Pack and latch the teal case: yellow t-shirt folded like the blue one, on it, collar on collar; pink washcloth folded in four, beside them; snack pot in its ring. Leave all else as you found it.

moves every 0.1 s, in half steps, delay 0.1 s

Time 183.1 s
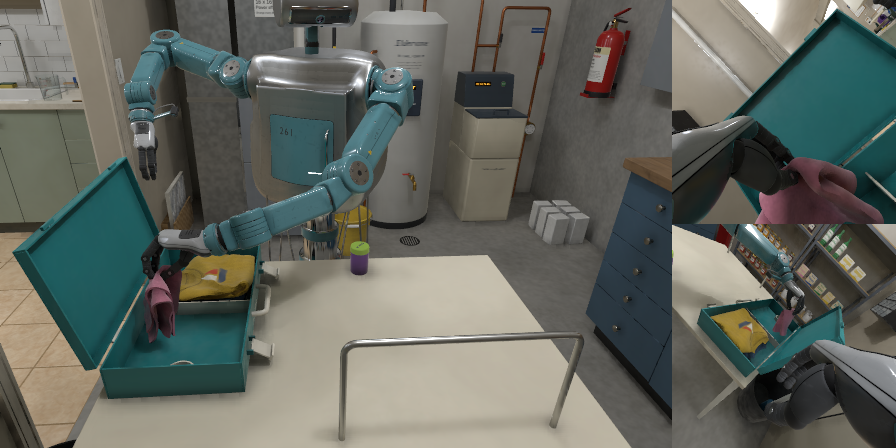C527 R374615545500600500521500402034t515523624i521571625m504571626e365542635 L412633444444583495582556507005t513465625i522446626m504445626e509598494

L497518501
hold
hold
hold
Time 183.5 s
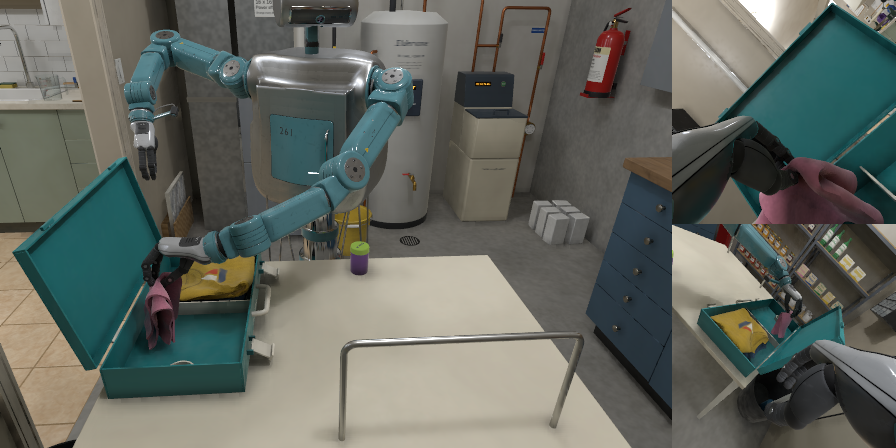C527 R374615545500600500521500402034t515523624i521571625m504571626e365542635 L411637444444583495582556507005t513465625i522446626m504445626e507597495

hold
L501500498
L504498498
L502498497
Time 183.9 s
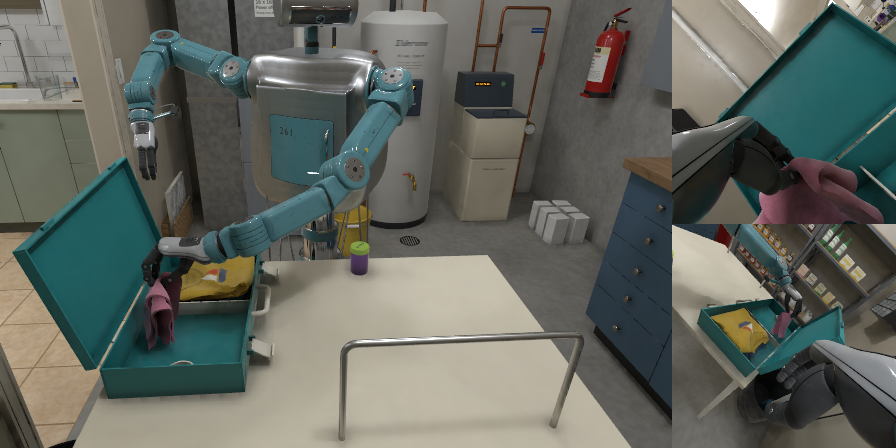C527 R374615545500600500521500402034t515523624i521571625m504571626e365542635 L411637444444583495582556507005t513465625i522446626m504445626e507597495

hold
hold
hold
hold
